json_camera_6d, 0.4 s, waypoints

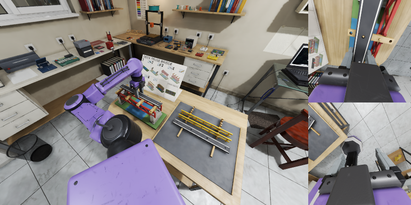R 427 314 126, 0 68 73, 46 65 -60, 94. L -104 -62 725, 0 68 73, -57 60 -56, 40. Head 62 47. Camera 648, 0 -68 -73
{"right": {"position": [0.427, 0.314, 0.126], "rotation": [0.888, -0.337, 0.314, 0.461, 0.651, -0.604], "gripper": 0.094}, "left": {"position": [-0.104, -0.062, 0.725], "rotation": [0.820, 0.416, -0.393, -0.573, 0.602, -0.557], "gripper": 0.040}, "head": [1.083, 0.819]}

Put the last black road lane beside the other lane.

{"right": {"position": [0.427, 0.313, 0.126], "rotation": [0.891, -0.332, 0.310, 0.454, 0.653, -0.606], "gripper": 0.094}, "left": {"position": [-0.104, -0.062, 0.725], "rotation": [0.822, 0.413, -0.391, -0.569, 0.603, -0.559], "gripper": 0.054}, "head": [1.080, 0.819]}
